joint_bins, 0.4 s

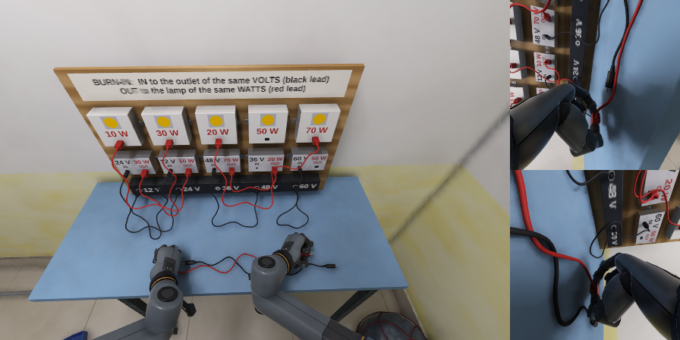R joints 7 16 -59 82 -47 -92 62, 448 -155 19, 5 -70 -71, 97 -13 19, 5, tips 16 30 107, 25 59 109, 6 44 68, -13 40 59. L joints -6 52 -58 103 -48 -69 69, 409 304 20, 27 65 -71, -96 18 -19, 5, tips 17 -31 107, 25 -60 109, 6 -44 66, -13 -40 59. Torso joints 820. Base. Camera 131 3 726, 70 2 -72, 3 -100 0

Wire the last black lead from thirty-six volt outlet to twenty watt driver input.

127 130 131 141 127 123 118 0 128 126 129 128 130 129 128 128 127 128 129 127 125 134 133 142 133 124 120 0 128 129 128 128 127 129 128 127 128 128 127 128 128 128 128 128
